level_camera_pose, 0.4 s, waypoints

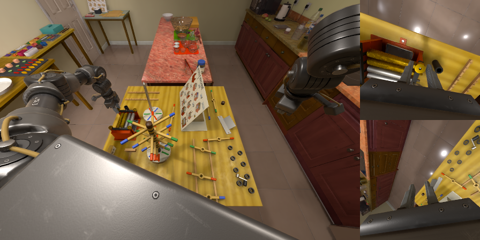R 392 337 304, 42 86 28, -60 49 -63, 26. L -441 645 561, 1 100 0, -9 0 100, 33. Base. Head 22 54. Camera 758, 0 81 59, 100 0 0
R598584326542586528440549437026 L390661390501600500491500600033 B500500500 E500500

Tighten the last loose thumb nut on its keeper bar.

L390661390501600501414500551033
